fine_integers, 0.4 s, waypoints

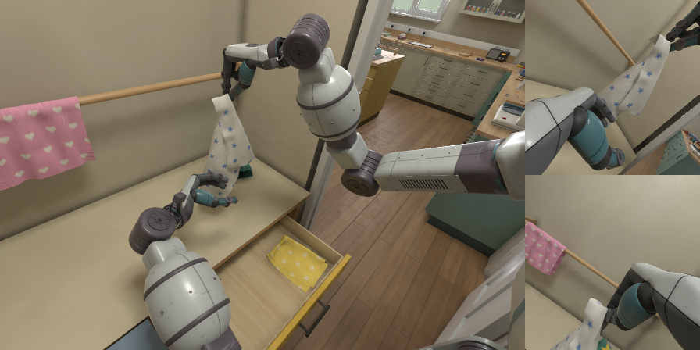R 730 -75 1261, 38 2 -92, 92 5 38, 0, tips 21 44 154, 25 63 155, 9 56 78. L 641 7 1005, -36 -89 -29, -92 38 -3, 59, tips 21 -18 154, 30 -98 154, 5 -98 154. Base. Camera 226 414 1526, 46 -64 -61, -75 -65 12
73026,-7476,126115,19531,20664,4125,0,2141,4417,15408,2525,6293,15464,858,5604,7830,64055,683,100473,10701,-16347,8247,5911,2109,-1824,15351,2984,-9772,15424,529,-9778,15437,0,0,0

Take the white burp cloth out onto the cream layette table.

73022,-7520,126044,19541,20672,4123,0,2654,8615,13500,3260,2676,13488,861,5608,7822,63662,-3139,100011,10162,-15251,8491,5936,2120,-1797,15351,2981,-9791,15425,532,-9784,15433,-2,9,0
